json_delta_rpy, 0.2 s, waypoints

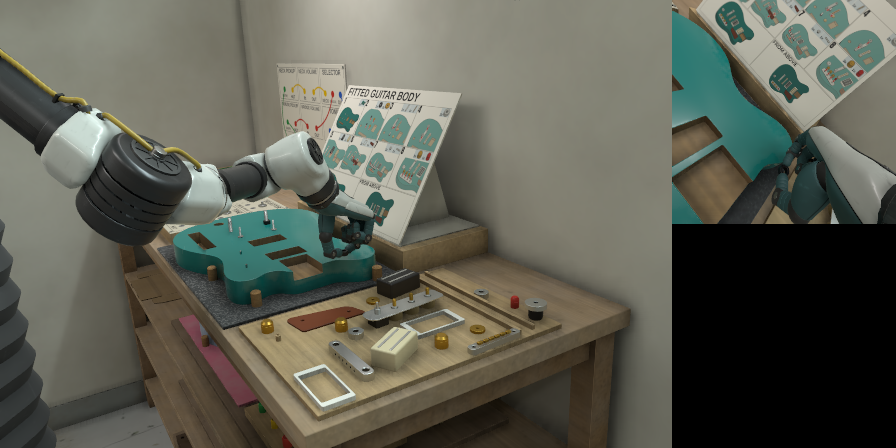R 412 -558 900, 0 0 -100, 86 -50 0, 4, tips 18 33 106, 18 59 108, 7 45 65, -10 43 57, -22 42 52. Base. Camera -544 -830 1272, 92 27 -30, 26 -96 -7

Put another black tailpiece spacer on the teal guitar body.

{"arm": {"position": {"x": 0.2, "y": 0.3, "z": 0.3}, "rotation": {"roll": -0.1, "pitch": 0.0, "yaw": 0.0}, "grip": 0.00, "thumb": {"thumb_x": 0.1, "thumb_y": 3.8, "thumb_z": -2.1}, "index": {"index_x": 0.6, "index_y": -4.0, "index_z": -2.0}, "middle": {"middle_x": 0.0, "middle_y": -0.5, "middle_z": 0.3}, "ring": {"ring_x": -0.1, "ring_y": 0.2, "ring_z": -0.1}, "little": {"little_x": 0.6, "little_y": -0.6, "little_z": 0.5}}, "base": {"forward": -6.8, "left": -12.8, "turn_left": 2.9}}
